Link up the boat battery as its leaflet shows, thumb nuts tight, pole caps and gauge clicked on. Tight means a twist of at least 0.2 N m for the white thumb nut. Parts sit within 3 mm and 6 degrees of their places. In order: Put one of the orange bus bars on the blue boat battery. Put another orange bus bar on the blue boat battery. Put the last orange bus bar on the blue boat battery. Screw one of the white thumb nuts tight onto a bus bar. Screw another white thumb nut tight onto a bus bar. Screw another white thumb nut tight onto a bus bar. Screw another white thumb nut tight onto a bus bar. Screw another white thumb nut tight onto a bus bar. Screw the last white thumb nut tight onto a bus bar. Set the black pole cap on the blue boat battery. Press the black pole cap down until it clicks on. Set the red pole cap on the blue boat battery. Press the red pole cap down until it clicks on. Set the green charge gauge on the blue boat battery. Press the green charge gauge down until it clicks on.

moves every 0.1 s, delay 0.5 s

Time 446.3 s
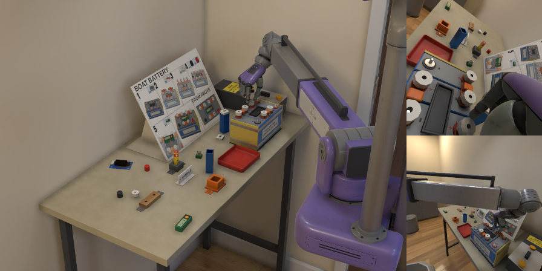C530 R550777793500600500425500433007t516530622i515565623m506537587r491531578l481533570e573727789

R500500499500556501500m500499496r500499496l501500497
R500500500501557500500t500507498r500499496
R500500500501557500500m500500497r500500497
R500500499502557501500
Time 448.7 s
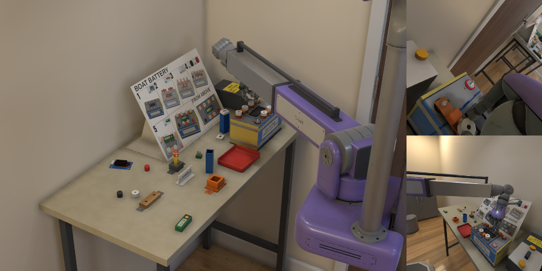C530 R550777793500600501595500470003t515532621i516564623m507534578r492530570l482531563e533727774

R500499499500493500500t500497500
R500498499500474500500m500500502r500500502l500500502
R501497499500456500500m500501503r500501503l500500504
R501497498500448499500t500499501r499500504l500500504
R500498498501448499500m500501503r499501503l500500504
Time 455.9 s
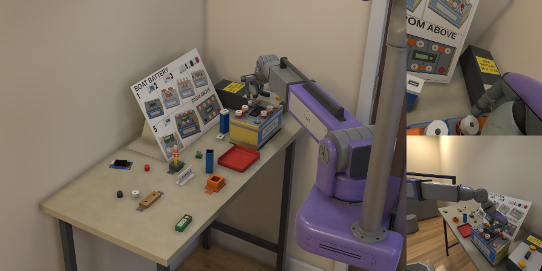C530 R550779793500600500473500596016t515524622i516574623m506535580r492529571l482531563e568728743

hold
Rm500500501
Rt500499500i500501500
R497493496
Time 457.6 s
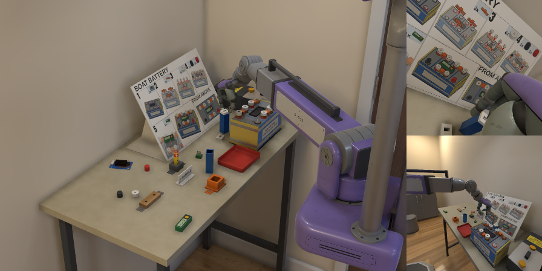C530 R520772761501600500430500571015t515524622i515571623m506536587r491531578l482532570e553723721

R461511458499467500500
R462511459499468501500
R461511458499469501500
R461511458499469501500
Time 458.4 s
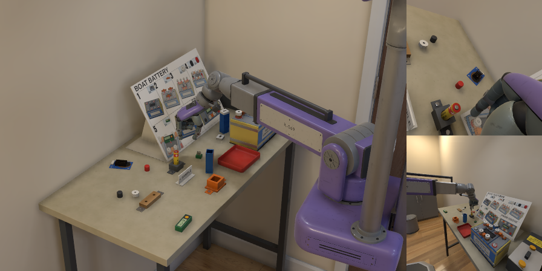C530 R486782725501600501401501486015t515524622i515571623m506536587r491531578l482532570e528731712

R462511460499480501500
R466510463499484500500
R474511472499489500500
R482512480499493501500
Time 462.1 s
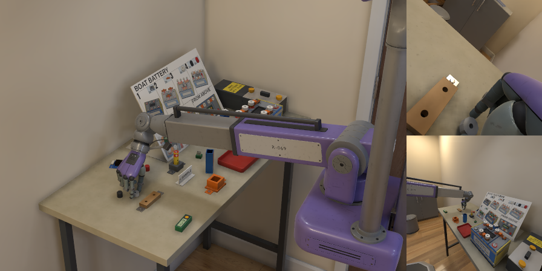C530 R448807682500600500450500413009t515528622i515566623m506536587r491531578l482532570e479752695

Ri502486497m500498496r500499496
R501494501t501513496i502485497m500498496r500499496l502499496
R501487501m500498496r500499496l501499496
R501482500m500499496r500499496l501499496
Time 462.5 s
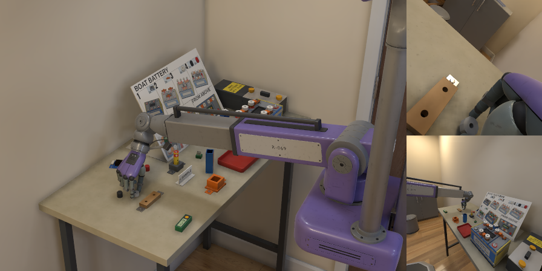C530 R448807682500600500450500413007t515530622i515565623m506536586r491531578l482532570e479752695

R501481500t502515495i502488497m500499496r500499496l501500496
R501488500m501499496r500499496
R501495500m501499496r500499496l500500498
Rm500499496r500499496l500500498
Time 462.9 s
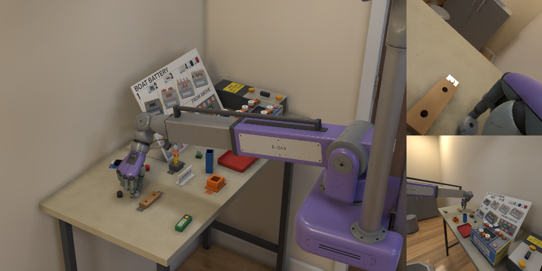C530 R448805682500600500450500413004t515530622i516564622m506533581r492530573l484531564e479750695

hold
R502498501m500500497r500500496l500501499
R509492505
R517486511500501501500
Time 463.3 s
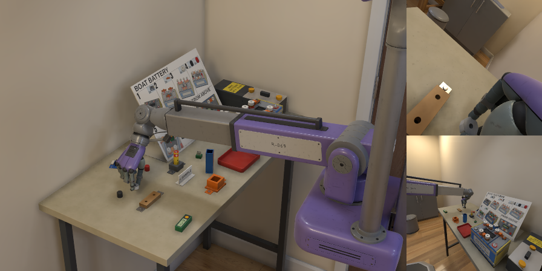C530 R448799682500600500450500413003t515529622i516563622m507532576r492529569l484530560e479746695

R530485516m500501498r500501497
R541486520500501500500
R548486522
R553484524500501500500
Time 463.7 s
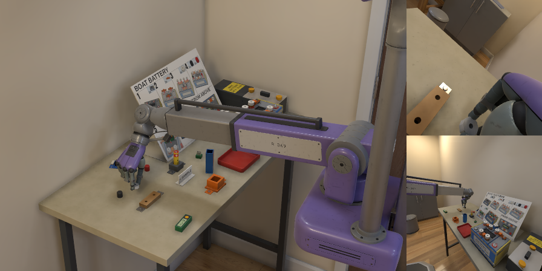C530 R449798683500600500450500413003t515529622i516563622m507532572r492528565l483531557e481744696

R552482525
R551481527500502499500
R550481529500503499500
R549481530500503499500
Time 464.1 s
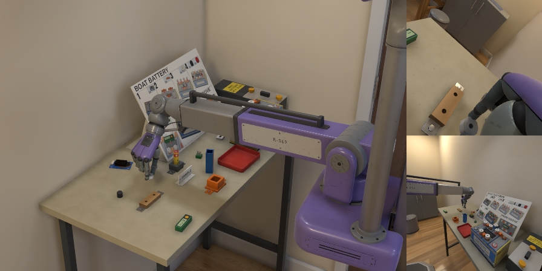C530 R465792691499600500449500414004t515529622i516563622m507533570r492529564l483531557e496739702

R548482532500504499500
R548484534500504500500
R547486536500505500500
R546488538500505499500
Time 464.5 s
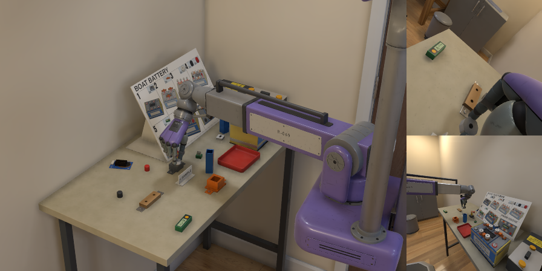C530 R487784703499600500446500416004t515529622i516563622m507533570r492529564l483531557e517733710

R543488541500506499500
R539488544501508499500
R536488547501510499500
R533488549500511500500
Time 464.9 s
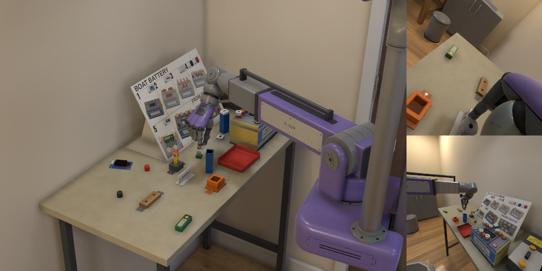C530 R508777717498600500441499420004t515529622i516563622m507533570r492529564l483531557e536727721

R530488551500512500500
R529488553501512499500
R527491552501512499500
R526493553501513500500
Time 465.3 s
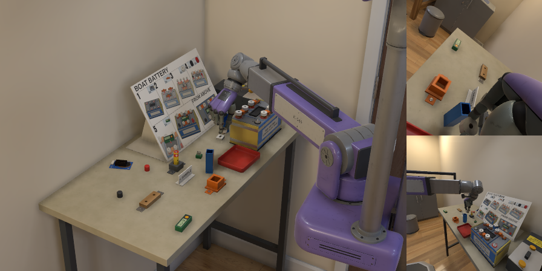C530 R525772736499600500432499427004t515529622i516563622m507533570r492529564l483531557e552723736

R526496554501514500500
R524498555502514500500t503515495l501500500
R521500556502514500500
R519502555501514500500
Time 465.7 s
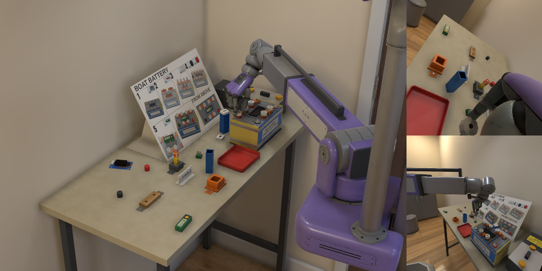C530 R538768758499600500420499440004t515529622i516563622m507533570r492529564l483531557e566719753

R516505551500513500500
R512507543500511499500
R509511531500509499500
R506514517500506499500
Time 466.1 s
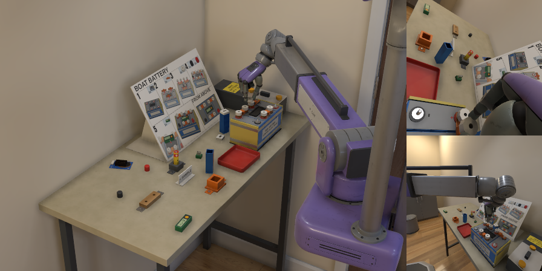C530 R548767782499600502409499458004t516529622i516563622m507533570r492529564l483531556e577718771

R504512508500504500500
R502508503500502500500
R501504500
R500501499
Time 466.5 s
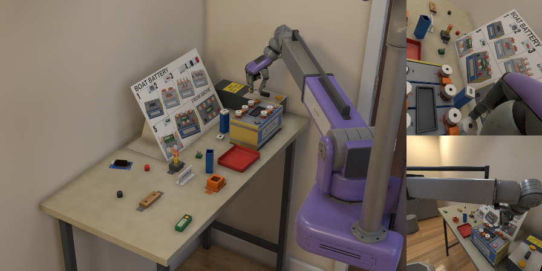C530 R555771801500600500403500474004t516529622i516563622m507533570r492529564l483531556e584721786

hold
hold
hold
hold
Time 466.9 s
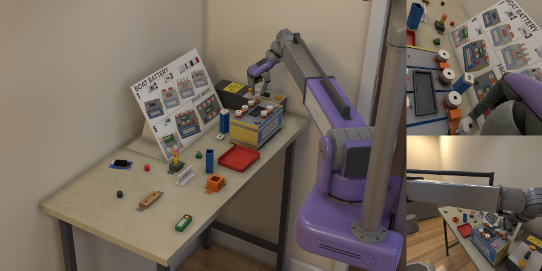C530 R556775803500600500403500478004t516529622i516563622m507533570r492529564l483531556e585725788

R499499498
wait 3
R500501499
R500503499
R500504499
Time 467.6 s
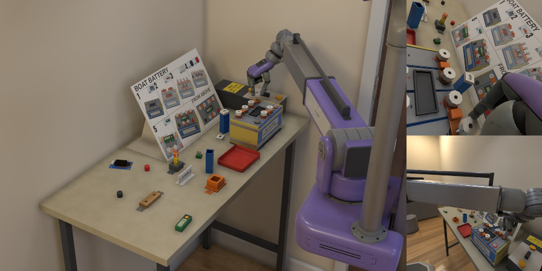C530 R556775803500600500403500477004t516529622i516563622m507533570r492529564l483531556e585725788

R500505499
R500505499
R500503499
R500501499t500515495
hold
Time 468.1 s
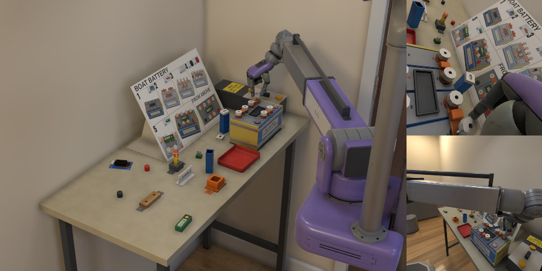C530 R555776803500600500403500478004t516529622i516563622m507533570r492529564l483531556e585726788

hold
R500500500500522500500
R500500500500544500500
R500499500501551501500
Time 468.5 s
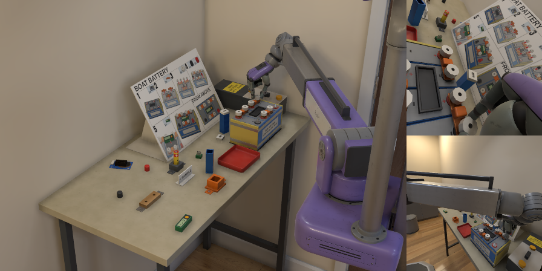C530 R556778803500600500403500477004t516529622i516563622m507533570r492529564l483531556e585727788

R500499500501552501500
R501499500501553500500
R500499500501553500500
R500500500501552500500
R501500499501549499500
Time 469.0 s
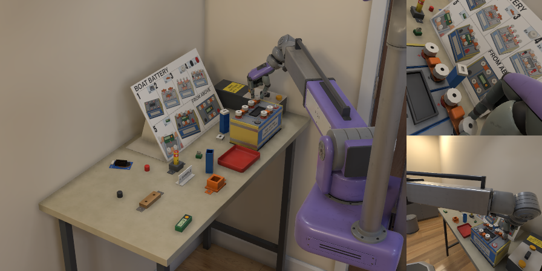C530 R556778803500600499402500518004t515529622i516563622m507533570r492529564l483531556e587728774

R501499499501531499500
R500499500t503516495
R500500500501502500500
hold
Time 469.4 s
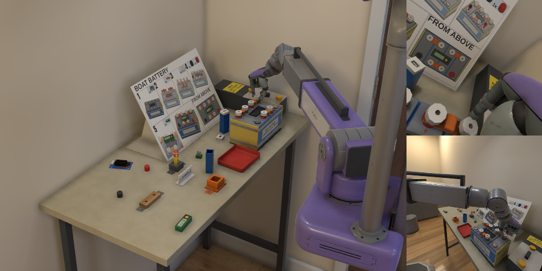C530 R556778803499600499443500582004t515529622i516562622m507533570r492529564l483531556e578728757

hold
R500499499500498500500t503512496i501492498
R500497498500492500500t501504499i500497499r500500499
R500495498500475500500t500499500i500501500r500500501l499500500
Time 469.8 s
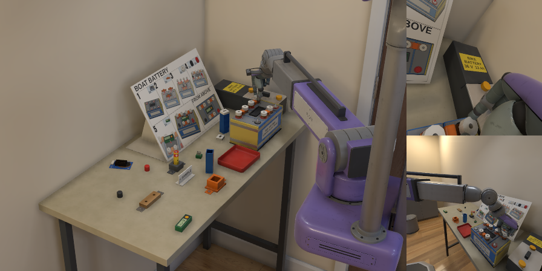C530 R556778803500600500477500597004t515529622i516562622m507533570r492529564l483531556e572728753

R500493498500457500500r499500500l499500500
R501494499501448501500t499498500r500500499l501500500
R501497499500447501500i500499500r500500499l501500500
R500499500499447501500t500497500i500501500
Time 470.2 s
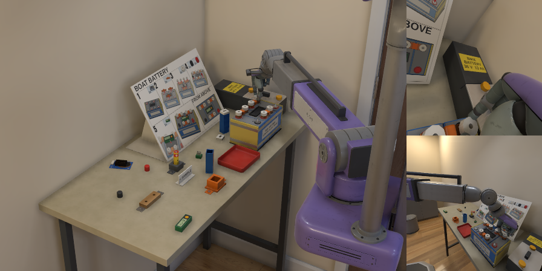C530 R556778803500600500475500597004t515529622i516563622m507533570r492529564l483531556e573727753

R500499500499446500500t500503500i499503500m499504517r499502514l499502515
R500501500500445500500i499501500
R500501499499449500500t501506499i500496500m499503512r499502510l499501511
R500501499499465500500t500501500i500501500m500502504r499501503l500501504
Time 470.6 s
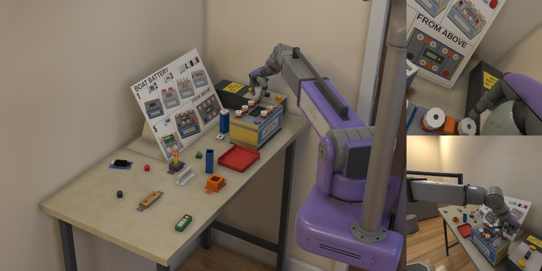C530 R556776803500600501422499563006t515528622i516565623m507533570r492529564l483531556e585726765

R500500500499483500500t499500500i500499500
R500500499499492500500t498504499i500497500m500500501
R500500499499500500500t499510497i501491498m500499497r500499497l501500498
R500500499499521500500t500515495i502486497m500498496r501499496l502499496
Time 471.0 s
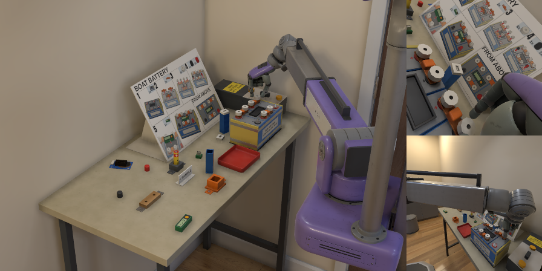C530 R556777803500600501401500488008t515529622i515567623m506536585r492531576l482532568e585726787

R500500500500542500500t501514495m500498496
R500499499500552500500i502488498m500498496r500499496l502499496
R500499499501554500500m500498496r500499496l501499496
R499499499501553500500m500499496r500499496
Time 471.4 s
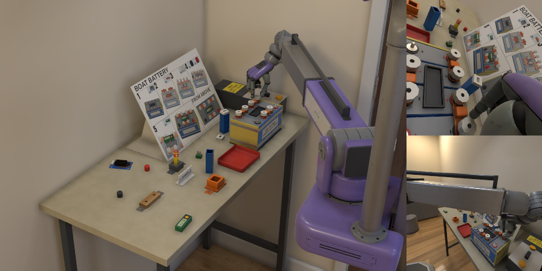C530 R556777803500600500407500464007t516529622i515566623m506536586r491531578l482532570e584727791

R499499499501554500500t503513496m500499496r500499496l501499496
R500499499501554500500m500499496r500499496l501500496
R500499499502554500500m501499496r500499496
R500499499501555499500t504514496m501499496r500499496
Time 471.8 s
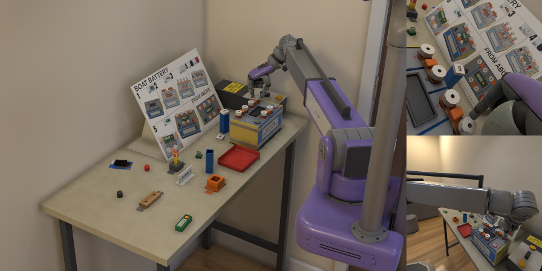C530 R556777803500600499403500525004t515531621i516565623m506534581r492530574l483531565e587727772

R500499499501554499500i501490498m500499496r500500496l500501498
R500499499501555499500
R499499499500554498500m500500497r500500497
R499499499499554498500
